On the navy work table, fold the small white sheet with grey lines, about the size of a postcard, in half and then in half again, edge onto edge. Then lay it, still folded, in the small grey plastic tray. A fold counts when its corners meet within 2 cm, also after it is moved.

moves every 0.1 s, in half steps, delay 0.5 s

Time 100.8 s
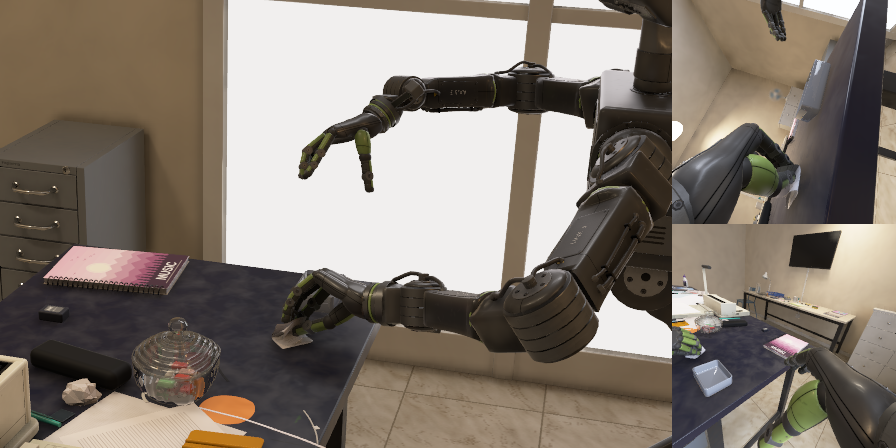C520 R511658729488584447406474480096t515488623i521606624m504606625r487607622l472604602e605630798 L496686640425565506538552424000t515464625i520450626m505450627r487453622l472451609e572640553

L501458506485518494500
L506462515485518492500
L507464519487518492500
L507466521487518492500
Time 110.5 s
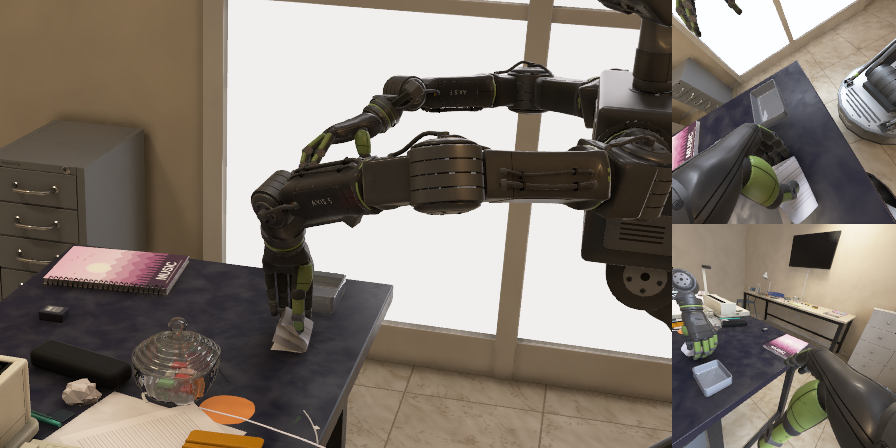C520 R511658729488584447406474480096t515488623i521606624m504606625r487607622l472604602e605630798 L497686639507596474493474404031t515477625i521430625m504432626r488429622l473425610e541607582

L502496500483500503500t500495500i500505500m500506500r500505500l500505500e494498515
L503496505481502505500t500495500i500505500m500506500r500505500l500505500
L505496509477502507500t500495500i500505500m500506499r500505500l500506500
L502494510475502506500t500495500i500505500m500506499r500505500l500506500
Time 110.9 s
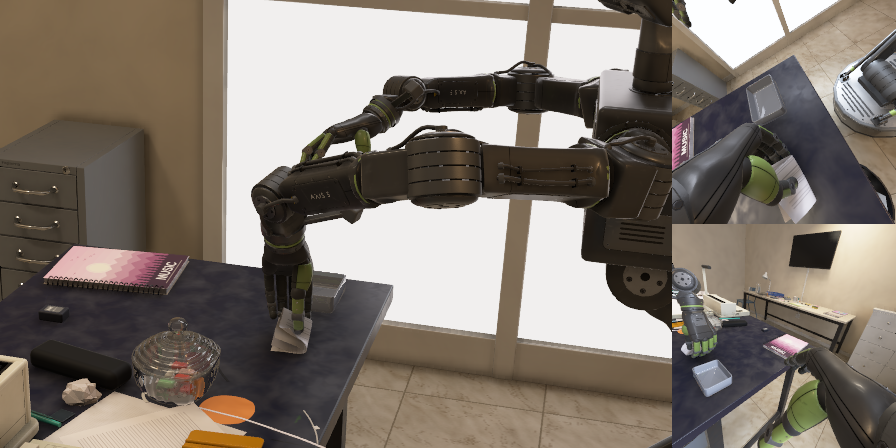C520 R511658729488584447406474480096t515488623i521606624m504606625r487607622l472604602e605630798 L497685638506594466493466406017t515471625i521437625m504440626r488436622l472430610e540605584

L504496511477502507500t500494500i500505500m500506500r500506500l500506500e487498534
L502496510481502505500t500494500i500506500m500505500r500506500l500506500e490504527
L503496507487504506500t500493499i500506499r500506500l500506500
L502496502491504505500t500491499i500507499r500506500l500506499
